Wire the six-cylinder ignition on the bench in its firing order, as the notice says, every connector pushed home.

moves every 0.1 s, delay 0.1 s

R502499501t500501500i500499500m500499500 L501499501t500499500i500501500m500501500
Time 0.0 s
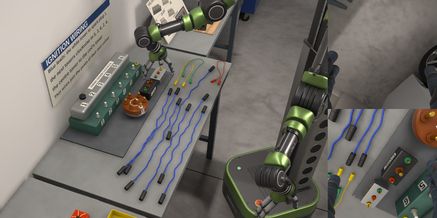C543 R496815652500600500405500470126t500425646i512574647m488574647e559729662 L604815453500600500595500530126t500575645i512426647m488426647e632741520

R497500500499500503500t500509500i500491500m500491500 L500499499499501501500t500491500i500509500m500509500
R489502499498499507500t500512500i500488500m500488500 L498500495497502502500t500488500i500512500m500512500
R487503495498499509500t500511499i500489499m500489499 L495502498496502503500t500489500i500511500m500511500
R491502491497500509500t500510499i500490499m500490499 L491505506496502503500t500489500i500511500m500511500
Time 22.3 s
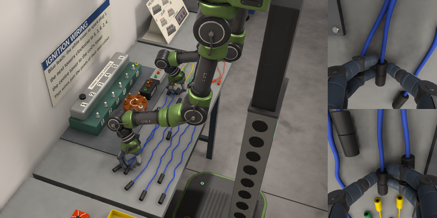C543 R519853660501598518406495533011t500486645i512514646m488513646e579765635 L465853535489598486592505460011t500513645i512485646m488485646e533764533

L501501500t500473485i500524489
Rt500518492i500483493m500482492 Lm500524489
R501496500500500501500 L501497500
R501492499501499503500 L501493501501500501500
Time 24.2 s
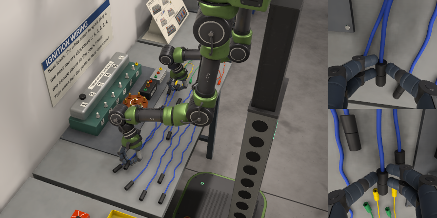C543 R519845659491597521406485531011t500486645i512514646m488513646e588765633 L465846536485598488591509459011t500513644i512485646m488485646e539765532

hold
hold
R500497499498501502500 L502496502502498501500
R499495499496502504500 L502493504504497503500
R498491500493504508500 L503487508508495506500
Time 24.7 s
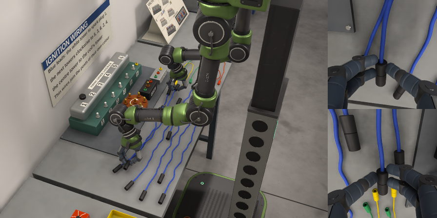C543 R519845659491597521406485531011t500486645i512514646m488513646e588765633 L465846536485598488591509460011t500513644i512485646m488485646e539765532

R498487500489506511500 L504481512512493509500
R498483500487507514500 L506474517515492510500
R497481499485508515500 L507470520517491511500
R496479499485508516500 L507467523518490510500t500483492i500518492m500518492
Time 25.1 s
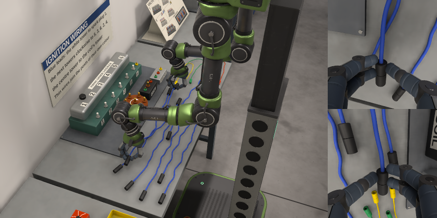C543 R517842659482598512410479538011t500486645i512514646m488513646e591764631 L466840539477597498592521468011t500513644i512485646m488485646e545765530

R495478499484508516500 L507467526519490510500
R494478499484508516500 L508468530520490508500
R494479498484508516500 L510471533521490507500
R494480497484508516500 L511474536521490505500
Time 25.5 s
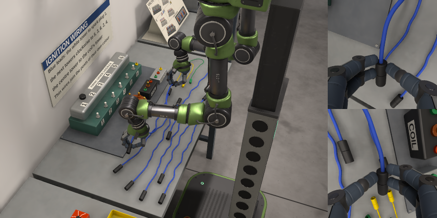C543 R515835658465594497418471550011t500486645i512514646m488513646e595764627 L468830548466593514592536484011t500513644i512485646m488485646e555764529

R494481497483508516500 L512479537522490503500t500480490i500520491m500520491
R494482497483507516500 L513484538522491502500t500477488i500522489m500522489
R494483498483507516500 L514489538522491502500t500480491i500520491m500520491
R494484498483508515500 L514492537522490502500t500481491m500519491
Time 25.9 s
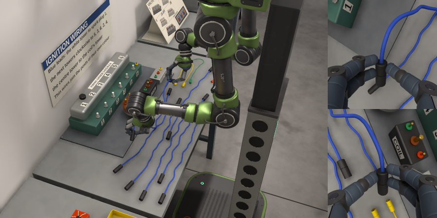C543 R513829657449584484429469563011t500486645i512514646m488513646e596764624 L471823560460586531591541503010t500513644i512485646m488485646e562763527

R494485498483508515500 L514495536522490501500t500480491m500520491
R494486498483508515500 L515497534522490501500t500477488i500522489m500522489
R494488497484508516500 L515498531522489502500t500474486i500524488m500524488
R494490497484508516500 L516498528521489503500
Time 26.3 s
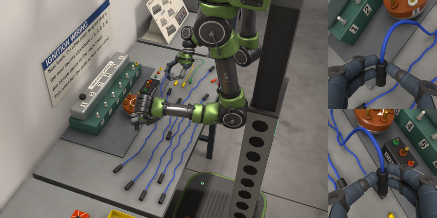C543 R510824656434571475440470574011t500486645i512514646m488513646e595763622 L475820573454576545589540523010t500513644i512486646m488486646e569761525

R494491496484508516500 L515498526521489503500
R493492495483508516500 L515496524521489503500
R493493495483508516500 L515495522522490503500
R493494495483508516500 L515493520522490503500
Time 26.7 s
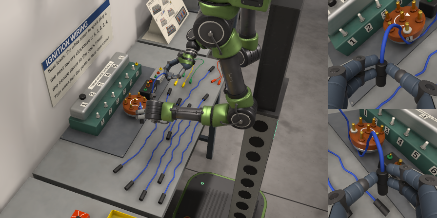C543 R508820655421553470452475584011t500486645i512514646m488513646e594763621 L480820582446563555584535542010t500513644i512486646m488486646e576758522

R494495495483508515500 L515493518522490503500t500477488i500523489m500522489
R495496496484507515500 L515491517522491502500t500482492i500518492m500518492
R496496497485507514500 L515491516522491502500t500483493m500517493
R497497498488506512500 L514491514521492501500
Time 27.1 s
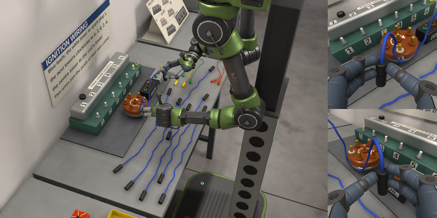C543 R505818653411532469463485592011t500486645i512514646m488513646e592764621 L484817589437547562577525559010t500513644i512486646m488486646e582756518

R498498499491505508500 L512492511520492500500t500482492
R499499499494503505500 L509493507516494500500
L506495505512495500500
L504498502507497500500
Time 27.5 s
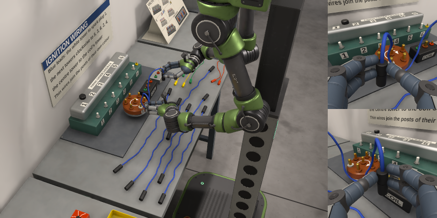C543 R504817653406519471470492595011t500486645i512514646m488513646e591764622 L488814593432533565571511569011t500513645i512486646m488486646e583754513

hold
L501500500502499500500
hold
hold
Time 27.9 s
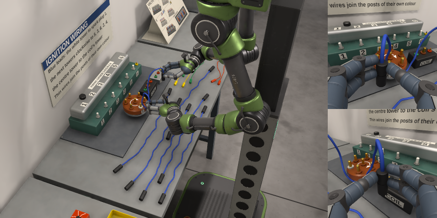C543 R504817653406518472470493595011t500486645i512514646m488513646e591764622 L489813594430529565569506572011t500513645i512486646m488486646e583754511

hold
hold
L495499505501500501500
L488499510501500502500
L477500520503500503500
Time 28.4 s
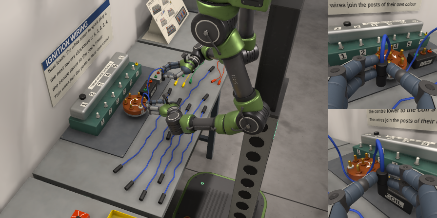C543 R504817653406518472470493595011t500486645i512514646m488513646e591764622 L488813594430528565569506572011t500513645i512486646m488486646e582754511

L466500528504499504500
L458501535504497505500
L453501539504496505500
L452501541504495504500t500480491i500519491m500518492
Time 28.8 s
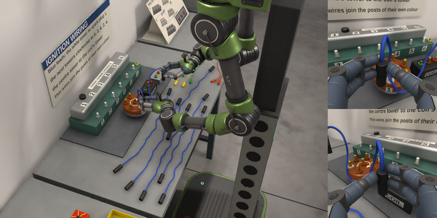C543 R504817653406518472470493595011t500486645i512514646m488513646e591764622 L479813602428523565568506573011t500513645i512486646m488486646e572758513

L452501541504495503500
L457501537503496502500t500478489i500521490m500520491
L461503532t500475487i500523489m500522490
L466504528t500476488i500522489m500521490
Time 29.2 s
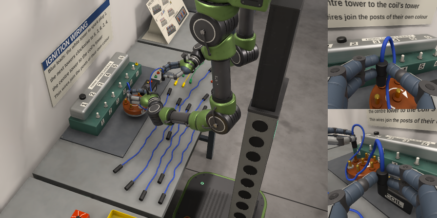C543 R504817653406518472470493595011t500486645i512514646m488513646e591764622 L463814615424517562564506577010t500513645i512486646m488486646e556763521

L468504526t500482492i500518492m500517493
L469504526i500517492
L469504525
L469504525
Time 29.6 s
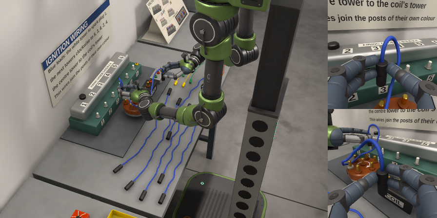C543 R504817653406518472470493595011t500486645i512514646m488513646e591764622 L452815624423516562563506577010t500513645i512486646m488486646e545765530

L471504523
L479506518
L487507511
hold
